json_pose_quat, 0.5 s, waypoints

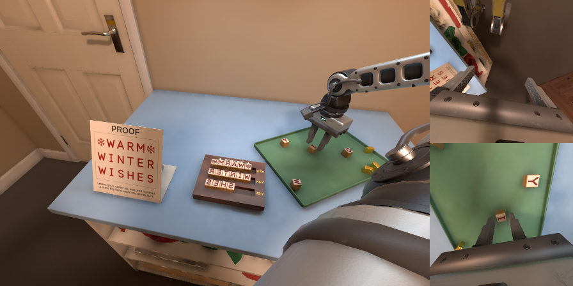R 270 -589 46, 0 0 -100, 99 -13 0, 32. L 283 189 277, 0 0 -100, 0 100 0, 110. Base. Head -37 43. Camera 106 -50 474, 58 -44 -68, -61 -79 0
{"right": {"position": [0.270, -0.589, 0.046], "rotation": [0.002, -0.752, -0.659, 0.000], "gripper": 0.032}, "left": {"position": [0.283, 0.189, 0.277], "rotation": [0.001, 0.000, -1.000, 0.001], "gripper": 0.110}, "base": [0.000, 0.000, 0.000], "head": [-0.653, 0.751]}

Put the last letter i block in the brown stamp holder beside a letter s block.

{"right": {"position": [0.270, -0.589, 0.030], "rotation": [0.002, -0.753, -0.659, 0.000]}, "left": {"position": [0.282, 0.190, 0.277], "rotation": [0.000, 0.000, -1.000, 0.001]}, "head": [-0.643, 0.750]}
